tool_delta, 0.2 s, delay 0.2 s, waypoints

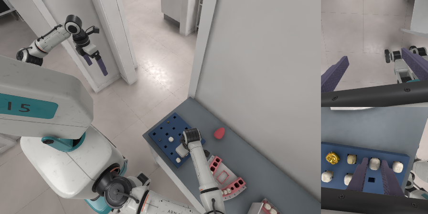R 90 881 230, -1 100 0, -76 -1 -65, 32. L -397 641 656, 0 100 0, 79 0 -62, 128. Base. Camera 1786, -5 86 51, 100 5 0

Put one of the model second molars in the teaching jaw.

R500500500500501501487 L500500500 B499500500
